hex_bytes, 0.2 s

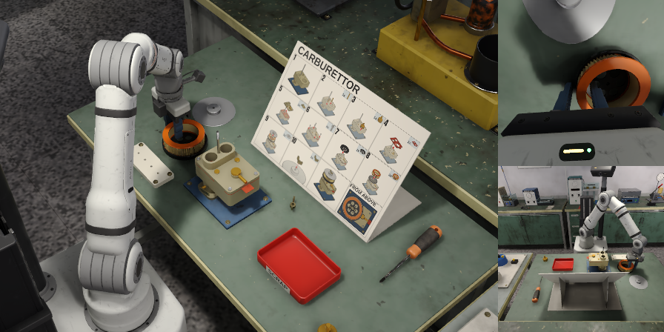R -203 1277 1320, 0 100 -1, 62 -1 -78, 32. Base. Camera 1292, 0 73 68, 100 0 0

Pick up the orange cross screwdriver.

800801760800800800B4B800800800
